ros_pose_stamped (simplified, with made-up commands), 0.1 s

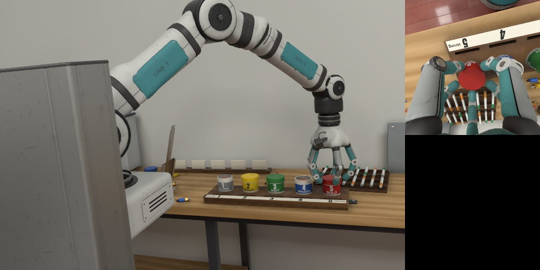R 560 -405 69, 0 0 -100, 91 42 0, 59, tips 0 -38 146, 36 -12 146, 23 31 146, -22 30 146, -36 -11 146. Base. Camera -591 -510 427, 91 38 -18, 37 -92 -9
pose: {position: {x: 0.5598, y: -0.4049, z: 0.0688}, orientation: {x: -0.537, y: -0.844, z: 0.000, w: 0.003}}
gripper: {position: 0.0595}
thumb: {thumb_x: 0.0000, thumb_y: -0.0380, thumb_z: 0.1459}
index: {index_x: 0.0364, index_y: -0.0118, index_z: 0.1462}
middle: {middle_x: 0.0226, middle_y: 0.0308, middle_z: 0.1463}
ring: {ring_x: -0.0219, ring_y: 0.0299, ring_z: 0.1457}
little: {little_x: -0.0356, little_y: -0.0113, little_z: 0.1457}
base: {forward: 0.0000, left: 0.0000, turn_left: 0.000}

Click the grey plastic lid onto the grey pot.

pose: {position: {x: 0.5615, y: -0.4008, z: 0.0926}, orientation: {x: -0.537, y: -0.844, z: 0.000, w: 0.002}}
gripper: {position: 0.0644}
thumb: {thumb_x: 0.0000, thumb_y: -0.0410, thumb_z: 0.1469}
index: {index_x: 0.0394, index_y: -0.0128, index_z: 0.1472}
middle: {middle_x: 0.0230, middle_y: 0.0319, middle_z: 0.1466}
ring: {ring_x: -0.0235, ring_y: 0.0322, ring_z: 0.1462}
little: {little_x: -0.0386, little_y: -0.0123, little_z: 0.1467}
base: {forward: -0.0002, left: -0.0002, turn_left: 0.000}
